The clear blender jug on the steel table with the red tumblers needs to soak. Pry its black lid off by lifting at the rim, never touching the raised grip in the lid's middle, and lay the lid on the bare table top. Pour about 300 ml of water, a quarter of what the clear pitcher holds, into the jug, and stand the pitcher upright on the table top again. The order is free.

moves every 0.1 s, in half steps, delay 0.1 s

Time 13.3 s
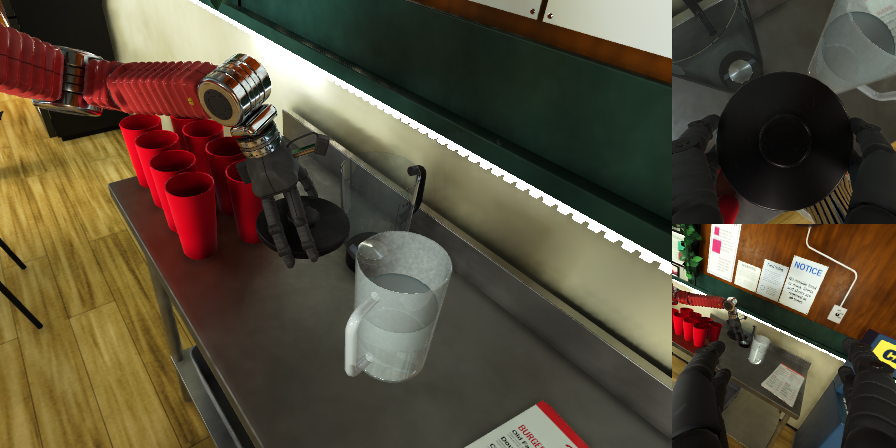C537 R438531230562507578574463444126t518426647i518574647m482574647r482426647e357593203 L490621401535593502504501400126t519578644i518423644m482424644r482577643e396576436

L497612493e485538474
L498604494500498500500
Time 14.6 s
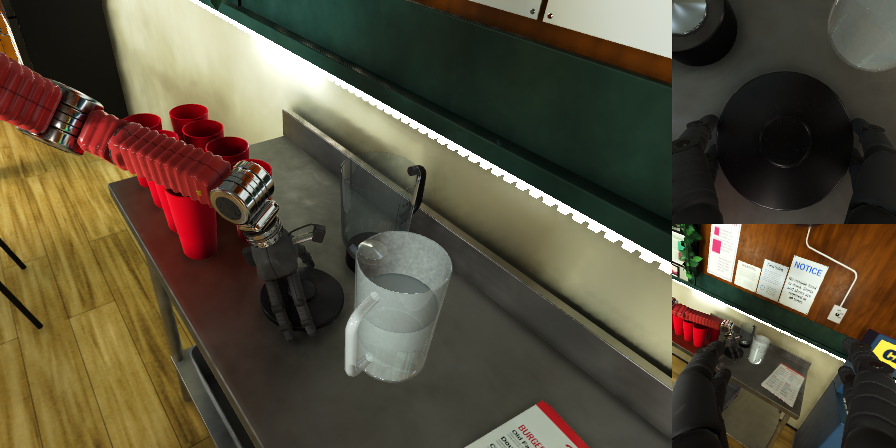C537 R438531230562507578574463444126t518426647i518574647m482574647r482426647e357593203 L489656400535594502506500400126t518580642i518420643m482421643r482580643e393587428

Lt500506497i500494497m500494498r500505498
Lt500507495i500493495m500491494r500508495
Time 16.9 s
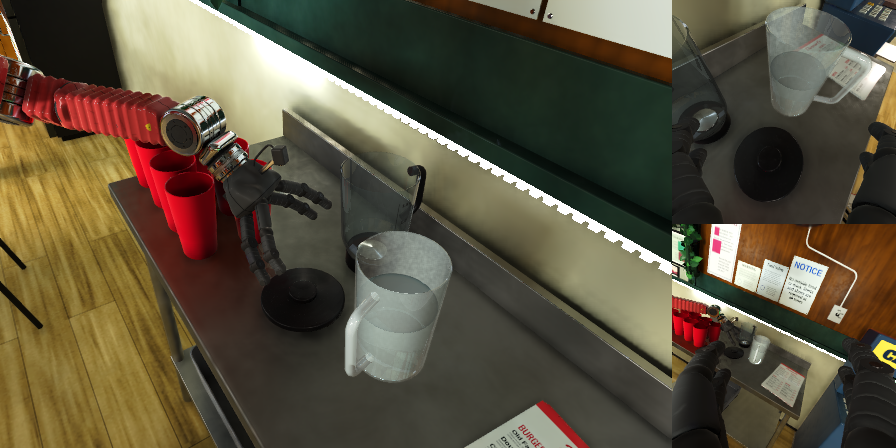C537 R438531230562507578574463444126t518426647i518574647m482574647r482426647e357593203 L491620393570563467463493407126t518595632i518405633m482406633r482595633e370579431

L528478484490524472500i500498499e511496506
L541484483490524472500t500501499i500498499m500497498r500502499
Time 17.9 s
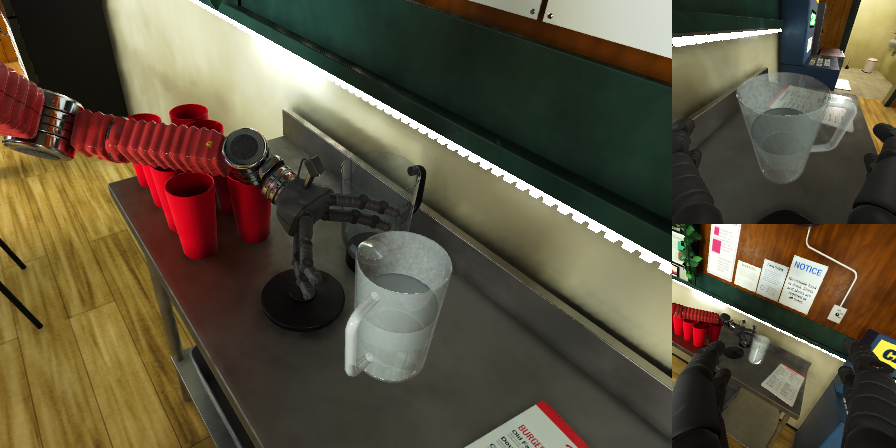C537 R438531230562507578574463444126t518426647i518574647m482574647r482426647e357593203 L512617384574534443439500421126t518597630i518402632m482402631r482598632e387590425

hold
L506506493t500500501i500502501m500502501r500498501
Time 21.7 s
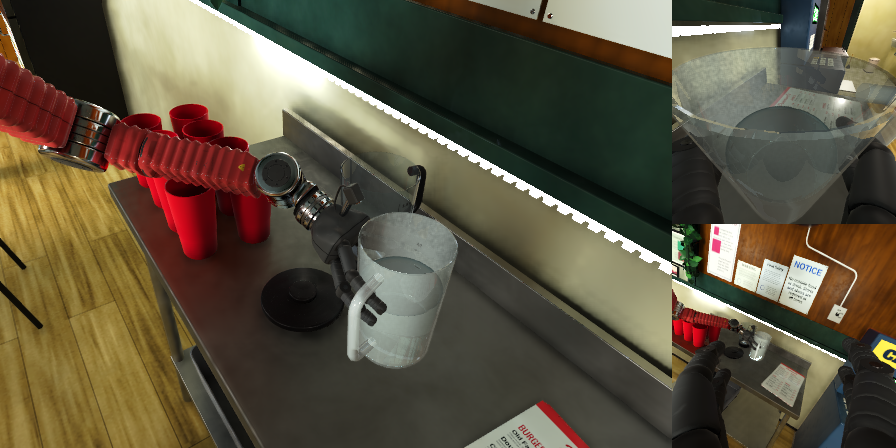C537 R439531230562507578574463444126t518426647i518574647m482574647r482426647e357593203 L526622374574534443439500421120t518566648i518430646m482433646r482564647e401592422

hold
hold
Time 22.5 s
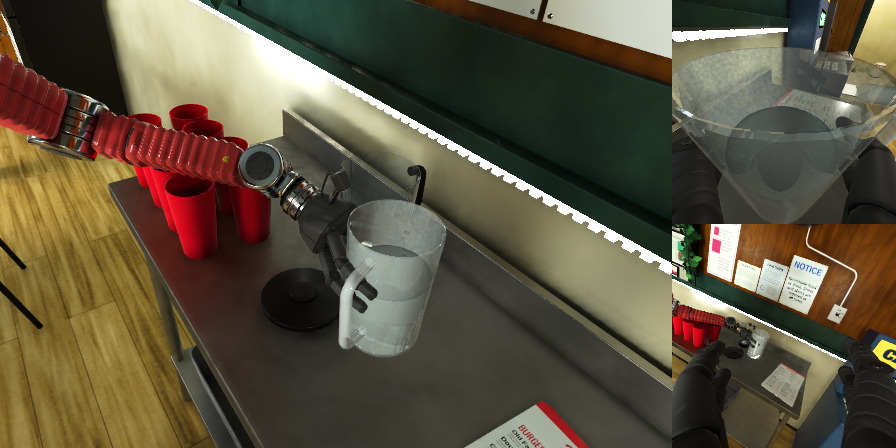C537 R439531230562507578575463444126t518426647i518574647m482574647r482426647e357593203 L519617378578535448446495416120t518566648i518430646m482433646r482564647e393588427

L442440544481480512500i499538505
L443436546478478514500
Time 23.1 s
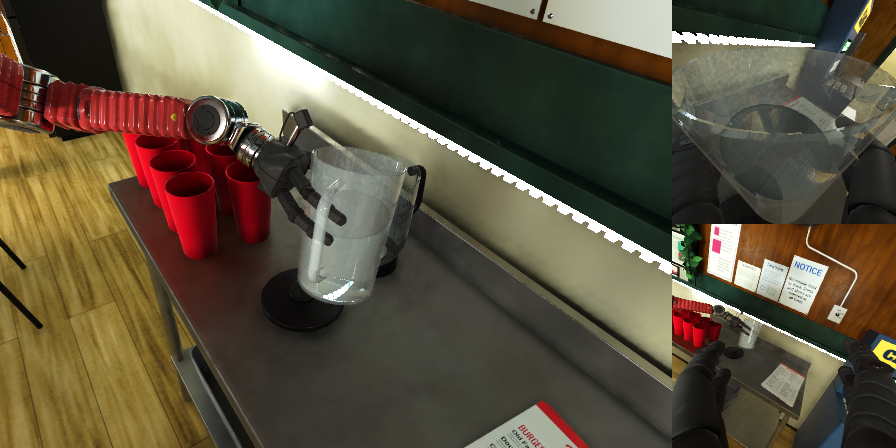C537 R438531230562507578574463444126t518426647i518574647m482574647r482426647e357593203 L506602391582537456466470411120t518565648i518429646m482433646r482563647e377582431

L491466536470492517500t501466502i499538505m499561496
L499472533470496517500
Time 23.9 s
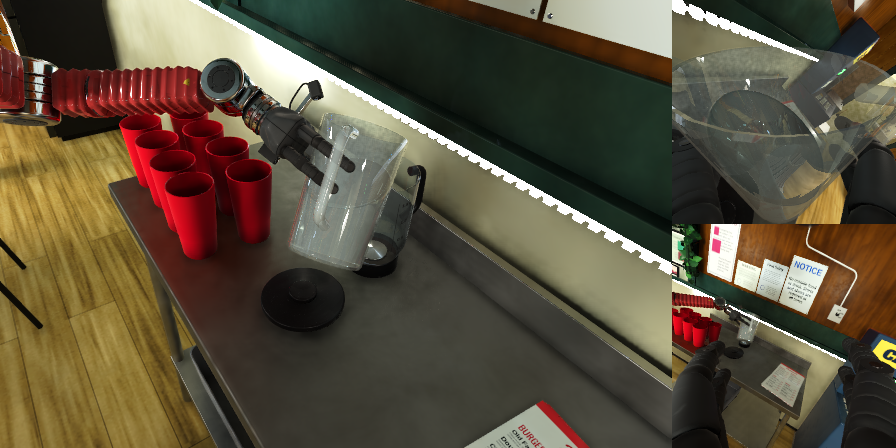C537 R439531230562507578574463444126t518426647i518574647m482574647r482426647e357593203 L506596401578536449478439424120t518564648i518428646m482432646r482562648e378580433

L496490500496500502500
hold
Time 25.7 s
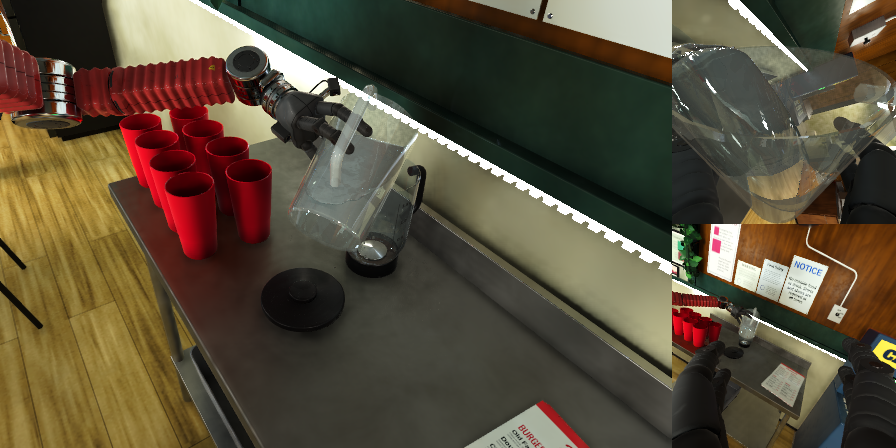C537 R439531230562507578574463444126t518426647i518574647m482574647r482426647e357593203 L510590406572528436492412453119t518563648i518428645m482431645r482561648e386581433

L496490502493500505500
L496490502493500505500
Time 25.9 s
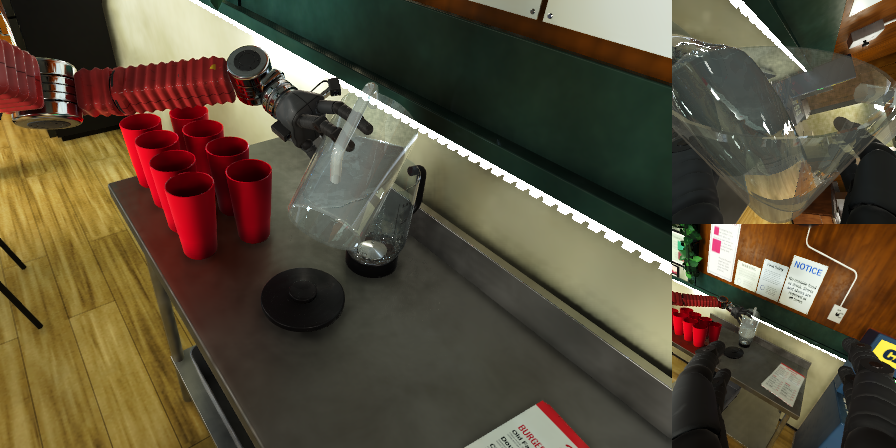C537 R439531230562507578574463444126t518426647i518574647m482574647r482426647e357593203 L510590407571528436493411455119t518563648i518428645m482431645r482561648e386580433

L498490501493500503500
hold
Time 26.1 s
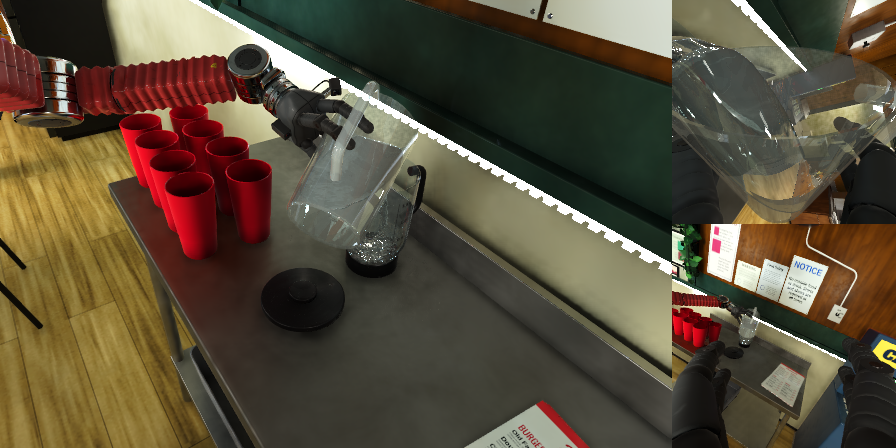C537 R439531230562507578574463444126t518426647i518574647m482574647r482426647e357593203 L510590407571528435494410456119t518563648i518428645m482431645r482561648e386580434

L498490501494500502500
hold
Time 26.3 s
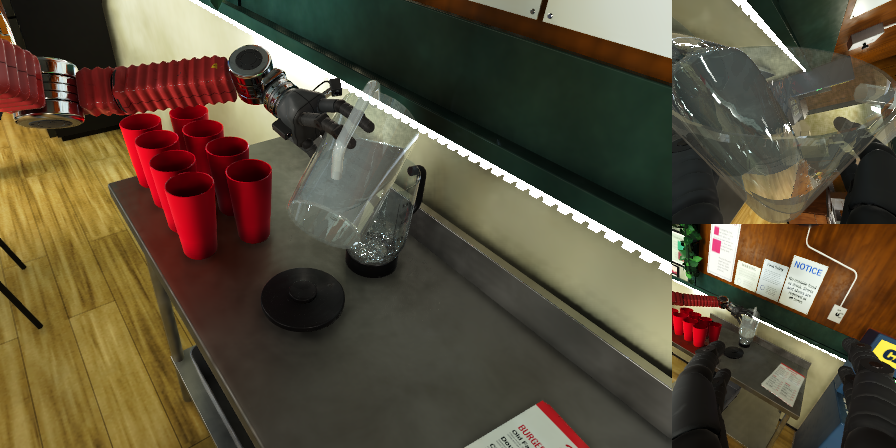C537 R439531230562507578574463444126t518426647i518574647m482574647r482426647e357593203 L510590407571527435495410457119t518563648i518428645m482431645r482561648e387580433

hold
L496492500496500502500
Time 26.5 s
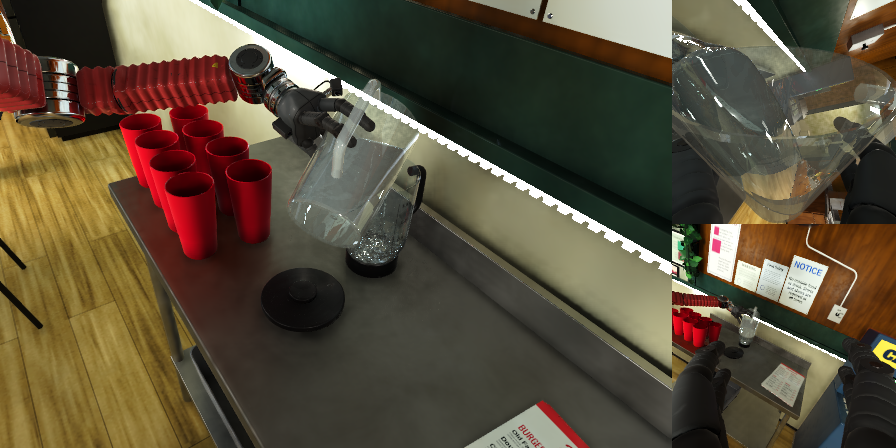C537 R439531230562507578574463444126t518426647i518574647m482574647r482426647e357593203 L510590407571527435495410458119t518563648i518428645m482431645r482561648e387580434

hold
hold
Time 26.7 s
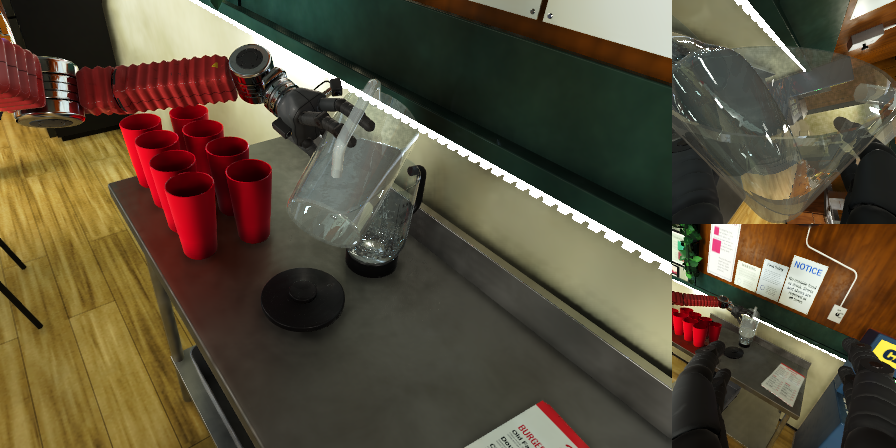C537 R439531230562507578574463444126t518426647i518574647m482574647r482426647e357593203 L510590407571527434495409458119t518563648i518428645m482431645r482561648e387580434

hold
L496494500499500498500
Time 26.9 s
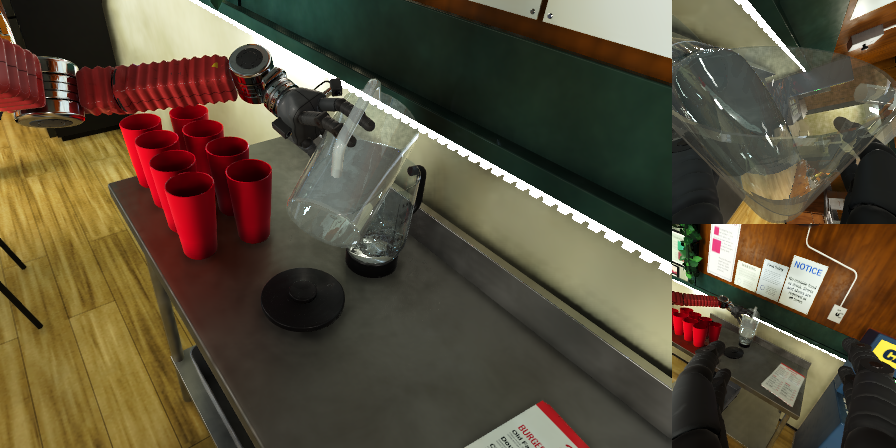C537 R439531230562507578574463444126t518426647i518574647m482574647r482426647e357593203 L510590407571527434495409458119t518563647i518428645m482431645r482561648e387580434

L496496500505500496500
L494498496514500492500
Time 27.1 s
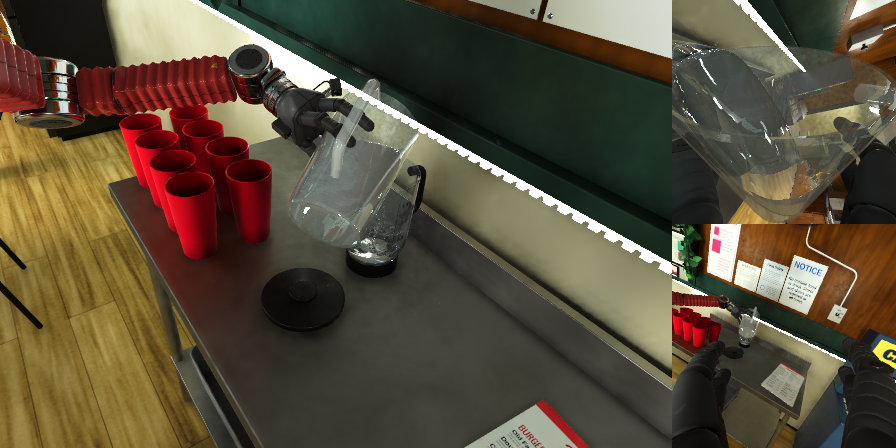C537 R439531230562507578574463444126t518426647i518574647m482574647r482426647e357593203 L510590407571527435494410457119t518563647i518428645m482431645r482561648e387580433

L492500492523500488500
L490504487529500486500
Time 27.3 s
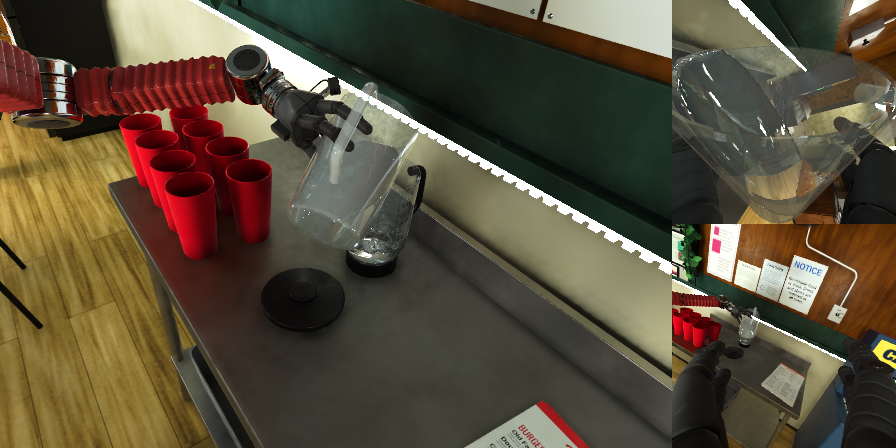C537 R439531230562507578574463444126t518426647i518574647m482574647r482426647e357593203 L510591406572529437491413451119t518563647i518428645m482431645r482561648e386580433

L488506481532500482500
L484506478530500483500
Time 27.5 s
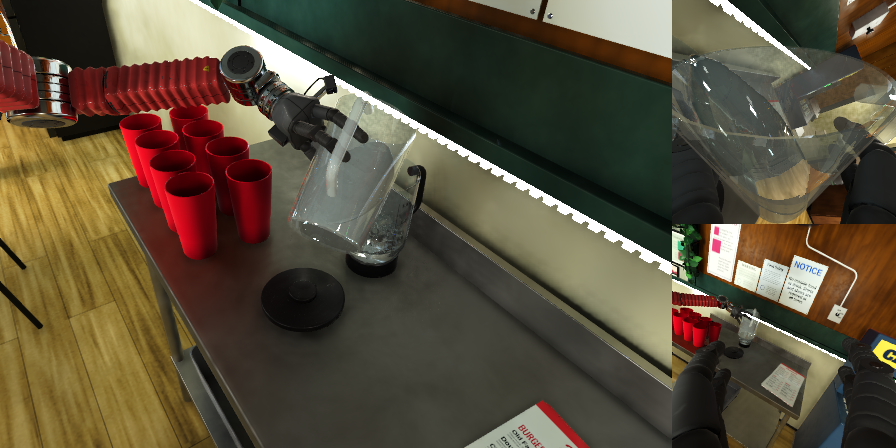C537 R439531230562507578574463444126t518426647i518574647m482574647r482426647e357593203 L509592405574532440486420441119t518563647i518428645m482431645r482561648e384580433

L483508475530500483500
L481510471530500483500
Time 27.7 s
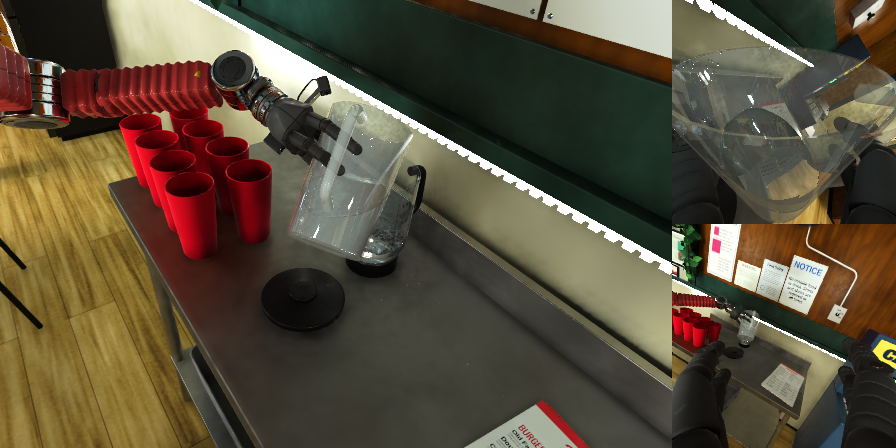C537 R439531230562507578574463444126t518426647i518574647m482574647r482426647e357593203 L508594403576534444481429432119t518563647i518428645m482431645r482561648e381581433

L481510471528500484500
L484512468528502484500
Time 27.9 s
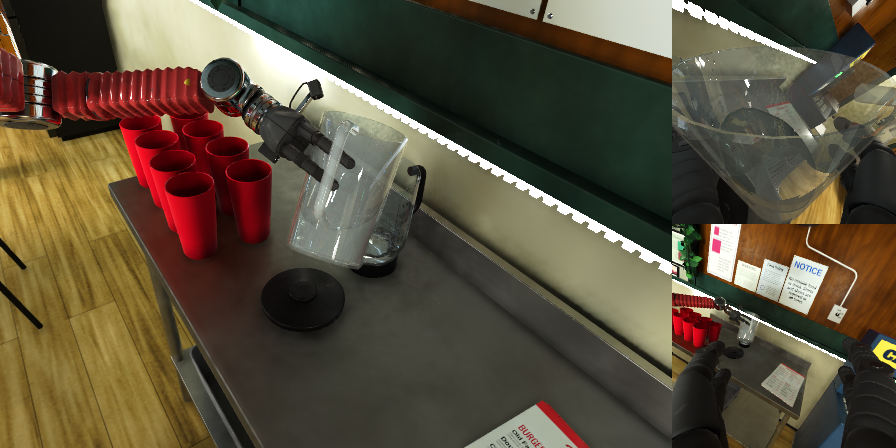C537 R438531230562507578574463444126t518426647i518574647m482574647r482426647e357593203 L506596400578535448477439424119t518563647i518428645m482431645r482561648e378581432

L486514462528504484500
L490522456528506484500
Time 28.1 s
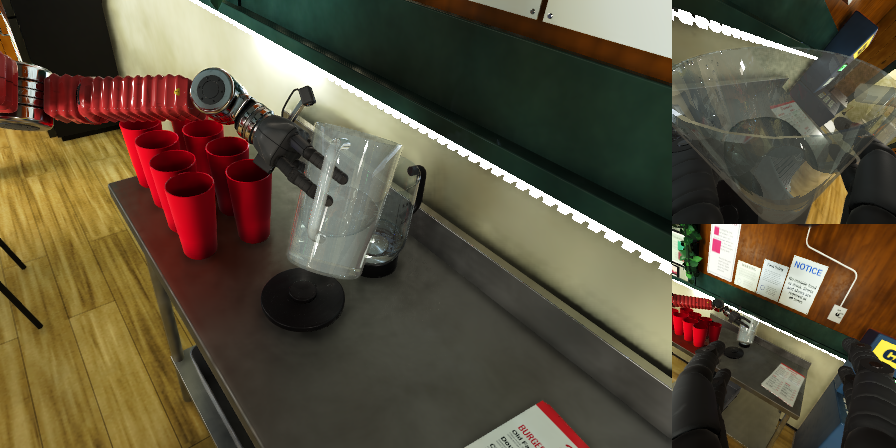C537 R438531230562507578574463444126t518426647i518574647m482574647r482426647e357593203 L505598396580536452473449418119t518564647i518428645m482431645r482562647e376581432

L498532449527512482500
L506542443523516482500e518516490
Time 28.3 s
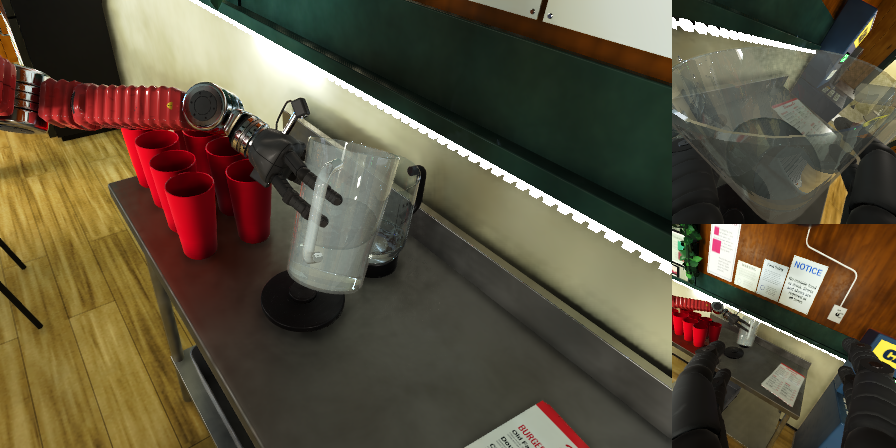C537 R438531230562507578574463444126t518426647i518574647m482574647r482426647e357593203 L504601392581536454468461414119t518564647i518428645m482431645r482562647e375582431

L513550434521520483500
L516556430522524484500
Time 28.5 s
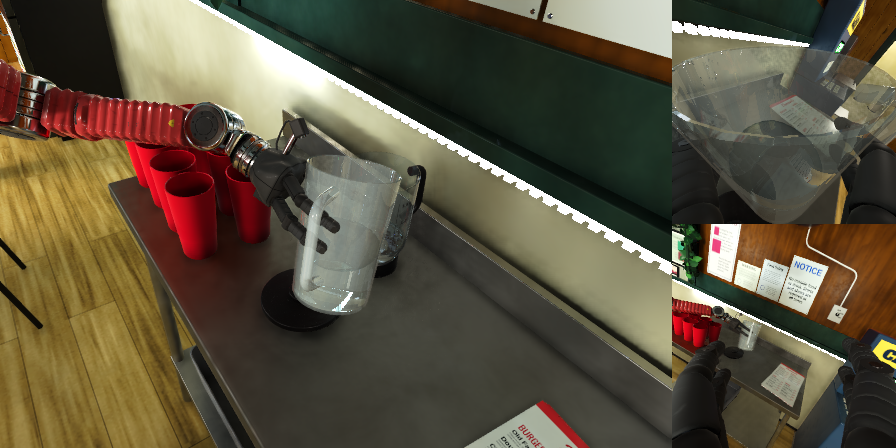C537 R438531230562507578574463444126t518426647i518574647m482574647r482426647e357593203 L505607385580534451460471413119t518564647i518429645m482432645r482562647e376584430

L518556429522524484500
L519556431519524483500
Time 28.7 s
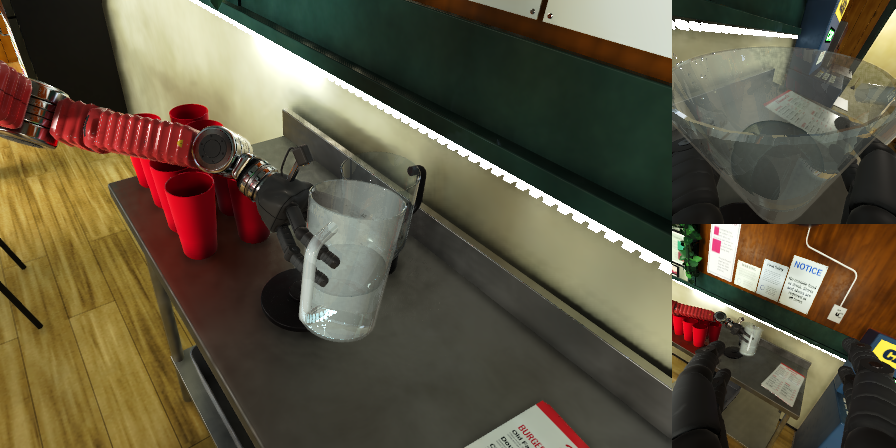C537 R438531230562507578574463444126t518426647i518574647m482574647r482426647e357593203 L508613378578534447451481415119t518564647i518429646m482432646r482562647e380586428

L516554435517522484500
L511548450512518488500
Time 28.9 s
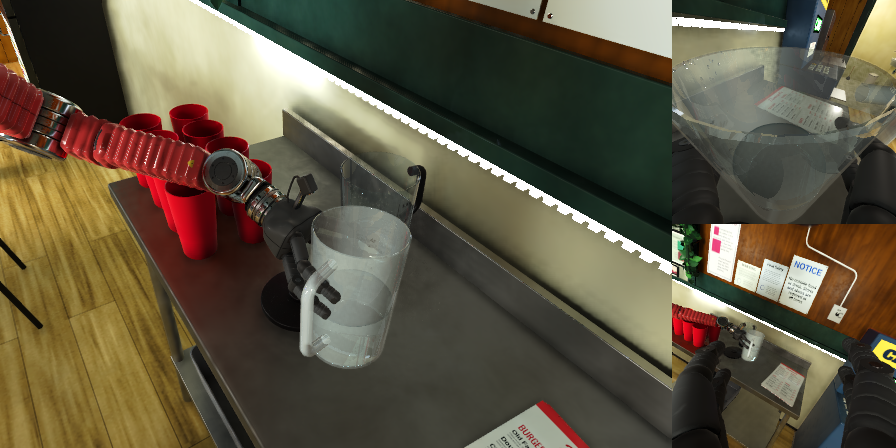C537 R439531230562507578574463444126t518426647i518574647m482574647r482426647e357593203 L510622369575533442441492419119t518564647i518429646m482432646r482563647e387592424

L504542472508510494500
L498530490
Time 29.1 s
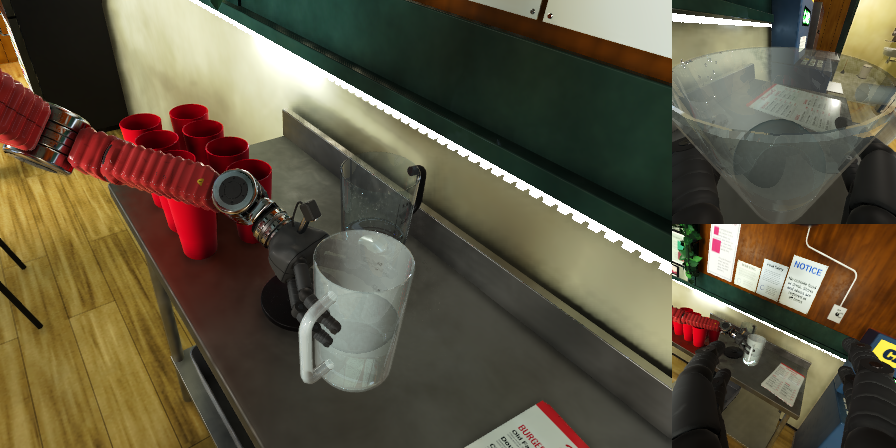C537 R439531230562507578574463444126t518426647i518574647m482574647r482426647e357593203 L511626365573533440438495421119t518565647i518429646m482432646r482563647e388593422

L497520497
L496508500
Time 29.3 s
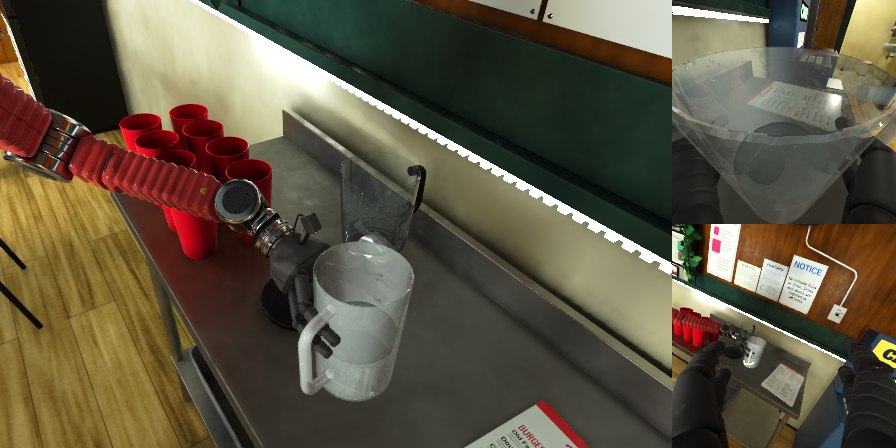C537 R438531230562507578574463444126t518426647i518574647m482574647r482426647e357593203 L511630365573533440438496422119t518565647i518429646m482432646r482563647e389596419

hold
hold
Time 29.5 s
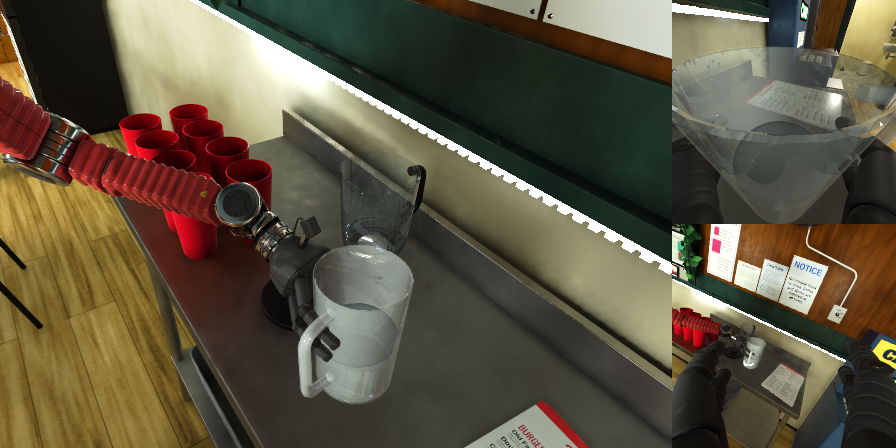C537 R438531230562507578574463444126t518426647i518574647m482574647r482426647e357593203 L511630364573533440438497422119t518565647i518430646m482432646r482563647e389596419

Lt500462500i500554504m500561494r500442492
hold
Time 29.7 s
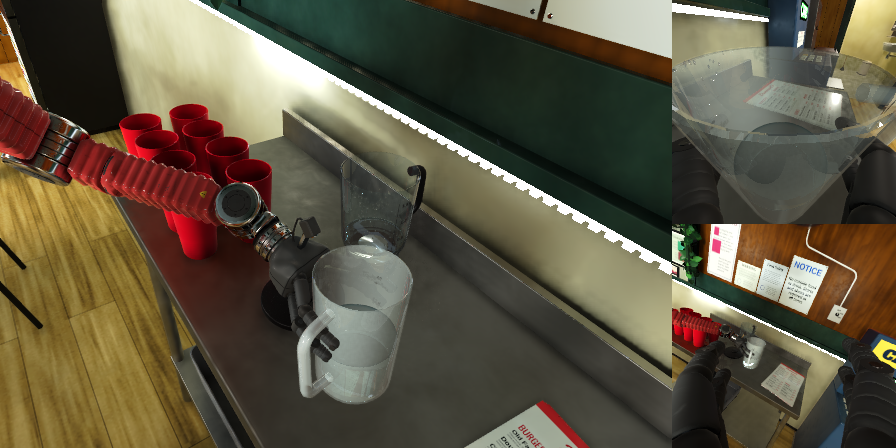C537 R438531230562507578574463444126t518426647i518574647m482574647r482426647e357593203 L511630365573533441438497422119t518565647i518430646m482432646r482563647e389596419

L498500501502500499500t500480502i500527506m500532503r500470501
Lt500499500i500500501m500499500r500499500
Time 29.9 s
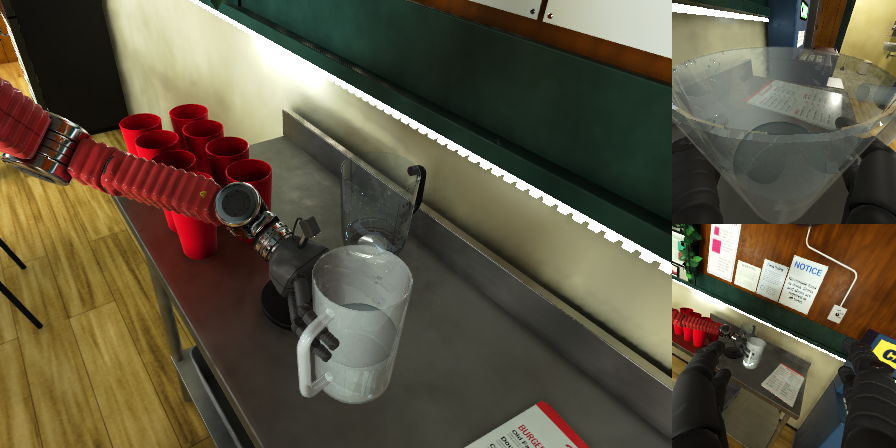C537 R438531230562507578574463444126t518426647i518574647m482574647r482426647e357593203 L511630365573533441438497422119t518565647i518430646m482433646r482563647e389596419

Lt500500501i500499500r500500501
L499498503t500500501m500499500r500500501
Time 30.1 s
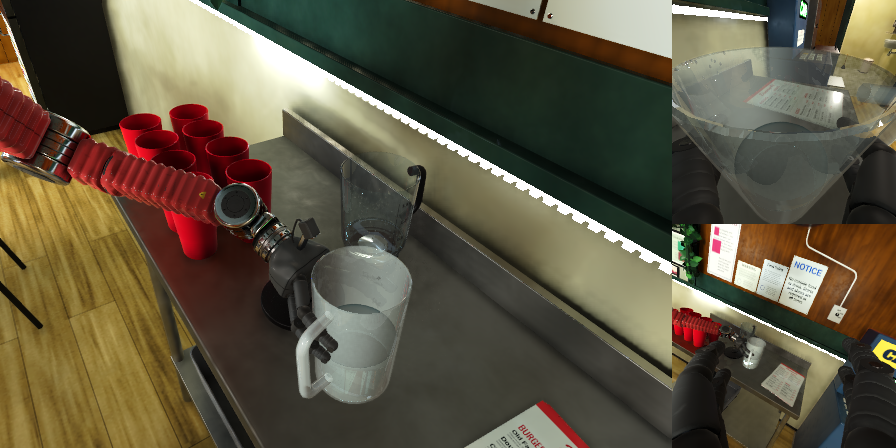C537 R438531230562507578574463444126t518426647i518574647m482574647r482426647e357593203 L511630365573534441438499422123t518567646i518428646m482432645r482565646e389596419

Li500500501m500499500
Lt500499500r500499500
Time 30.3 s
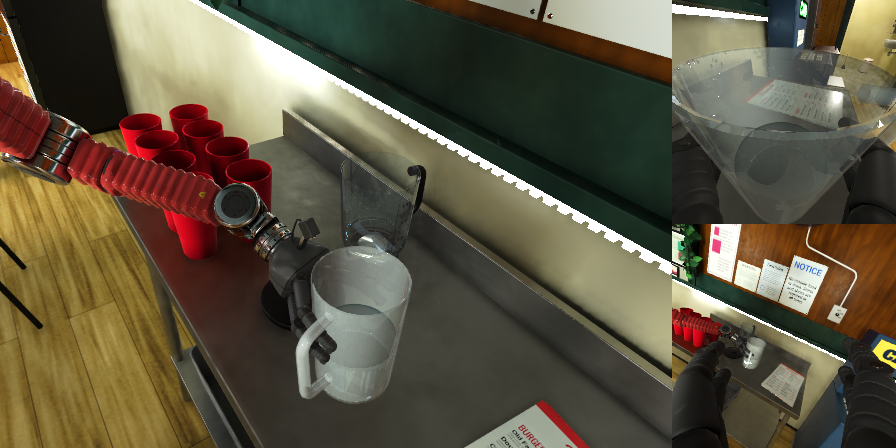C537 R438531230562507578574463444126t518426647i518574647m482574647r482426647e357593203 L511630365573534441438499422126t518569647i518427646m482430645r482566647e389596419

Lt500503500i500496499m500495500r500503500
Lt501507499i500494497m500493500r500509499
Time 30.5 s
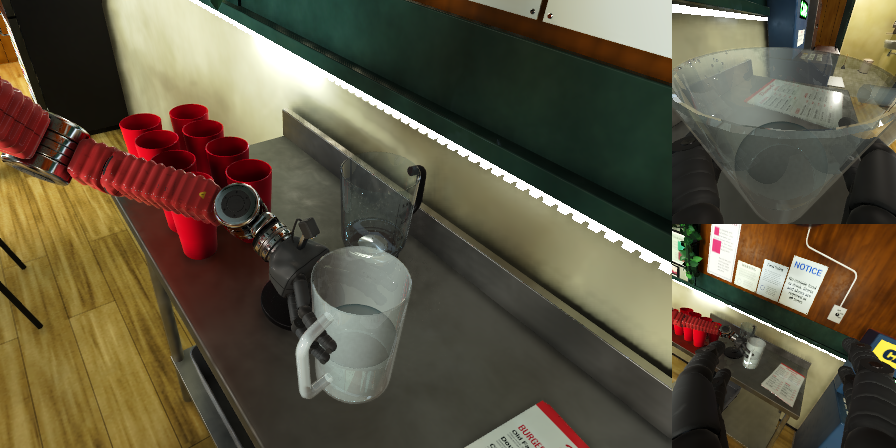C537 R438531230562507578574463444126t518426647i518574647m482574647r482426647e357593203 L511630365573534441438498422126t518570646i518425646m482429645r482567647e389596419

Lt501511497i500490495m500492498r500514497
Lt501512495m500494497r500511496
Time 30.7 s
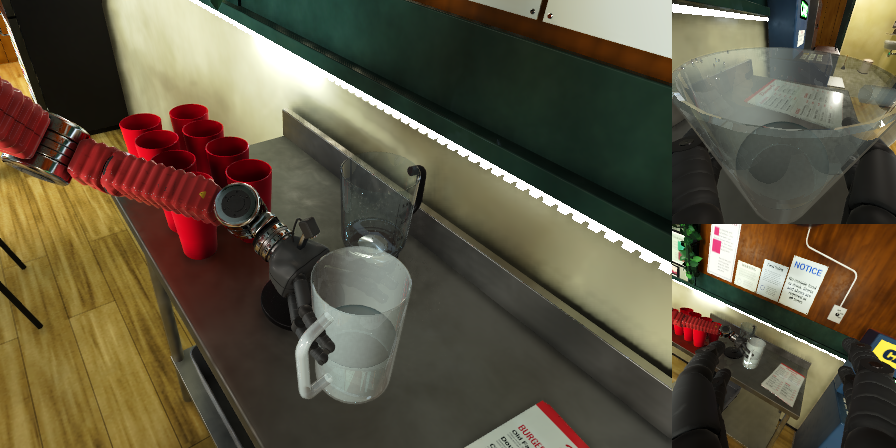C537 R438531230562507578574463444126t518426647i518574647m482574647r482426647e357593203 L511630365573534441438498422126t518574646i518422644m482424645r482573646e389596419

Li500496498m500496498r500505497
Lt500501499i500501500
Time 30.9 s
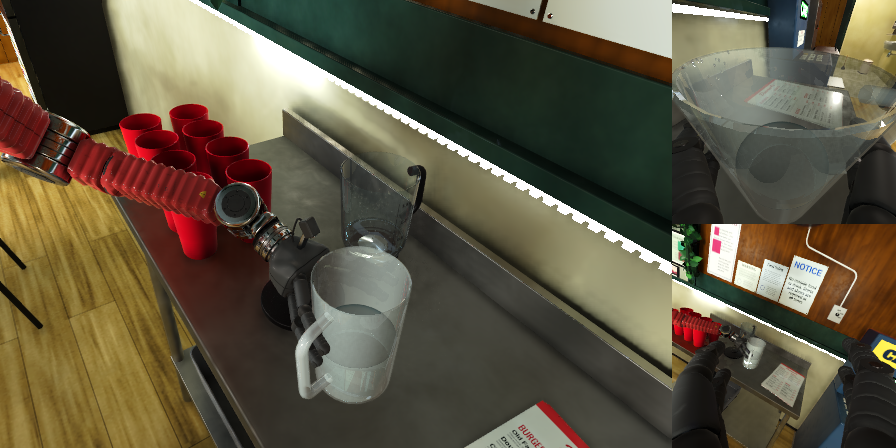C537 R438531230562507578574463444126t518426647i518574647m482574647r482426647e357593203 L511630365573533441438498422126t519582643i518417641m482421643r482580644e389596419

hold
Lt500497501i500503501
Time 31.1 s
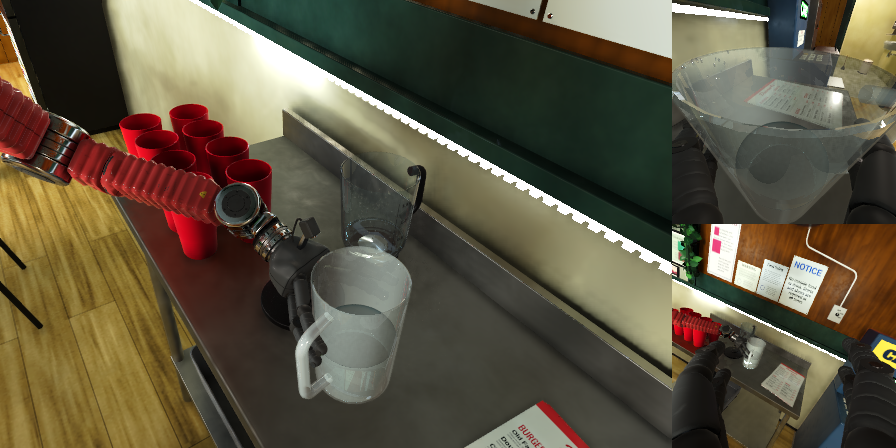C537 R438531230562507578574463444126t518426647i518574647m482574647r482426647e357593203 L511630365573533441438498422126t519583642i518418642m482419643r482580643e389596419

L495496504t500500499i500499500m500498499r500502499
L486492512t500502498i500498499m500498498r500503498
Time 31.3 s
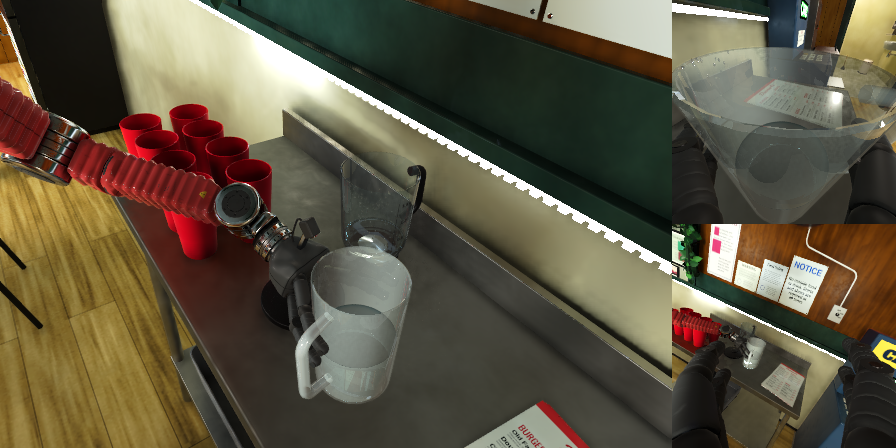C537 R438531230562507578574463444126t518426647i518574647m482574647r482426647e357593203 L511630365573534441438498422126t519581642i518419642m482419643r482580643e389596419

L471484523t500503498i500497498m500497498r500504498
L457476533t500504497i500497497m500496497r500505497
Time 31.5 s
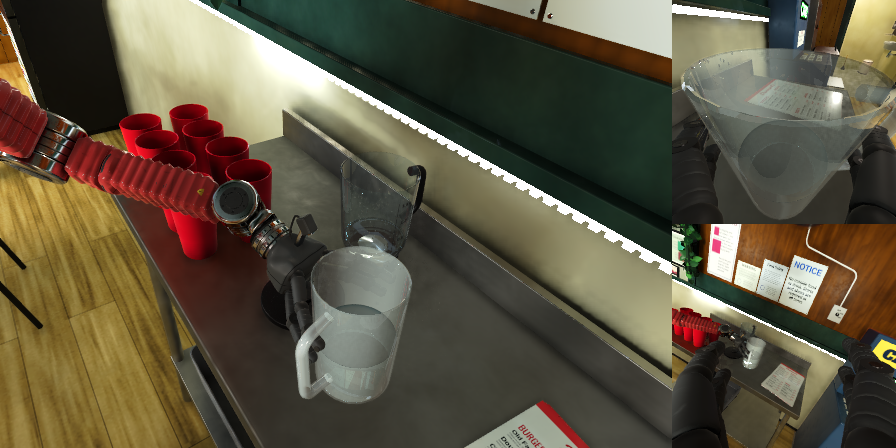C537 R438531230562507578574463444126t518426647i518574647m482574647r482426647e357593203 L509630366573534441438498422126t519583641i518417642m482418642r482582642e388596419

L450468541t500503498i500497498r500503498
L446460542t500505496i500494496m500494496r500505496
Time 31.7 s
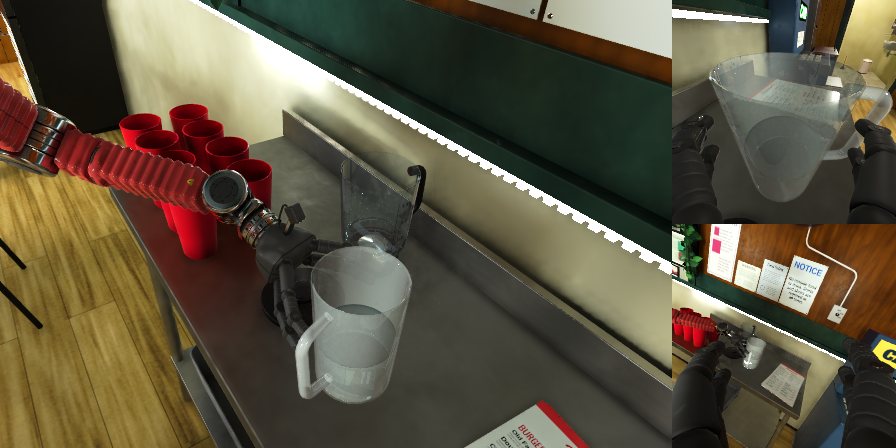C537 R438531230562507578574463444126t518426647i518574647m482574647r482426647e357593203 L503626371573534441438498422126t519585639i518415640m482415640r482585640e380593422

L451460538t500502499i500497498m500497498r500502498
L466468527t500505497i500495496m500495496r500505496
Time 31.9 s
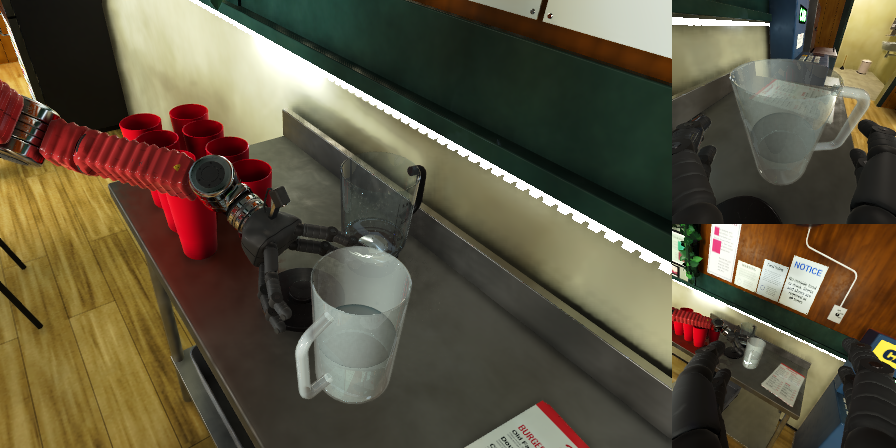C537 R438531230562507578574463444126t518426647i518574647m482574647r482426647e357593203 L499623375573534441438498422126t519587638i518413638m482413638r482587639e377591423

L481480517t500506496i500494496m500494496r500507496
Lr500506496
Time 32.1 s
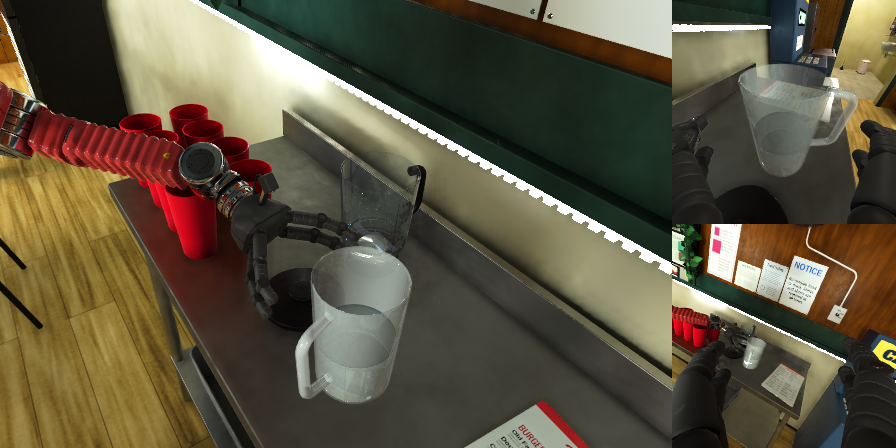C537 R438531230562507578574463444126t518426647i518574647m482574647r482426647e357593203 L495620377573534441438498422126t519591636i518410636m482410636r482590636e372588425

hold
hold
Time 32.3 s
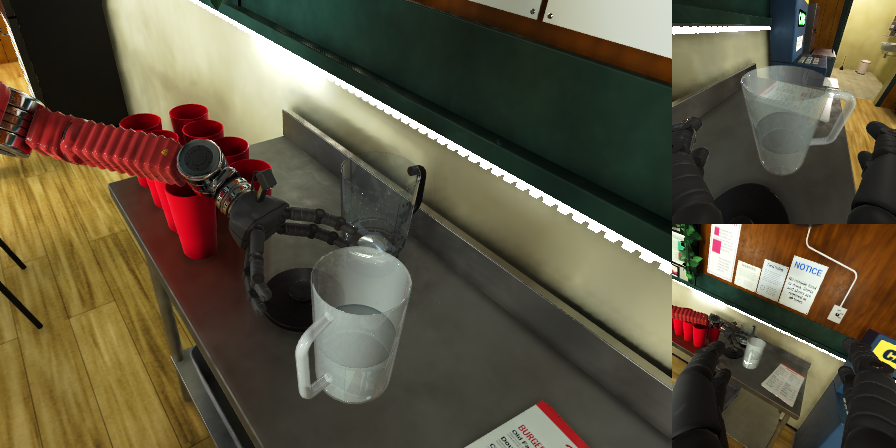C537 R438531230562507578574463444126t518426647i518574647m482574647r482426647e357593203 L495620378573534441438498422126t519593634i518407634m482407634r482593634e372588425

hold
L498498501
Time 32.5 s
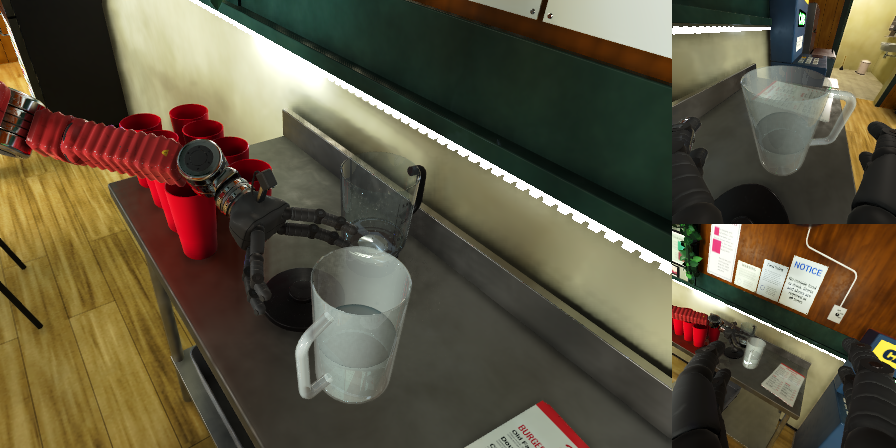C537 R438531230562507578574463444126t518426647i518574647m482574647r482426647e357593203 L495620378573533441438498422126t519594634i518407634m482407634r482594634e372588424

hold
hold
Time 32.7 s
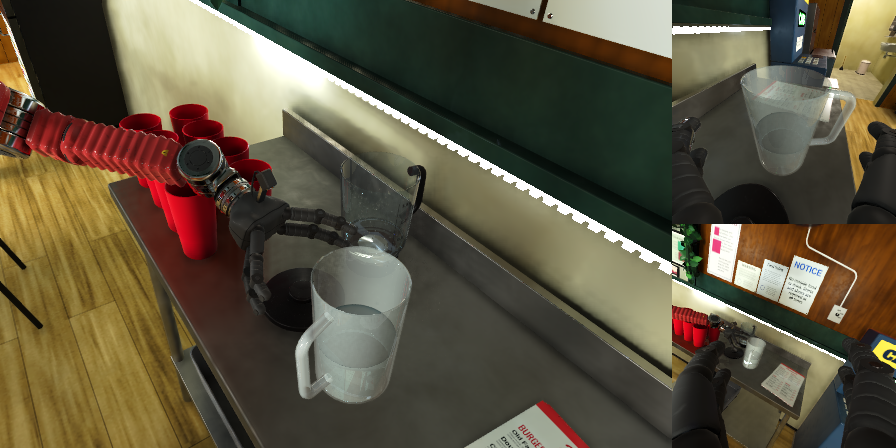C537 R438531230562507578574463444126t518426647i518574647m482574647r482426647e357593203 L495620378573533441438498422126t519594634i518407634m482407634r482594634e371588424

hold
hold
